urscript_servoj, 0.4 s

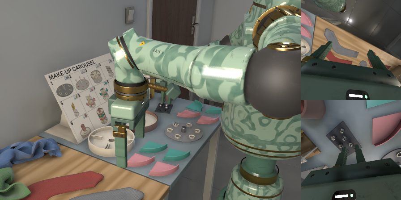R joints 29 51 -40 76 84 -90 -31, 423 -436 831, -1 0 -100, -94 35 1, 25. L joints 121 88 -122 125 121 -103 69, 328 400 1082, -1 -1 -100, 0 100 -1, 110. Torso joints 431. Base. Camera 148 945 1440, 23 -89 -40, -96 -26 3
servoj([0.4984, 0.8857, -0.6980, 1.3269, 1.4632, -1.5676, -0.5358]) # right
rq_move(197) # right
servoj([2.1093, 1.5273, -2.1358, 2.1758, 2.1135, -1.7945, 1.2006]) # left
rq_move(0) # left
set_torso([0.431])
set_base([0.000, 0.000, 0.0000])

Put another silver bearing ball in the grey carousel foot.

servoj([0.5019, 0.8727, -0.7028, 1.3042, 1.4495, -1.5602, -0.5510]) # right
set_base([0.000, 0.000, 0.0001])
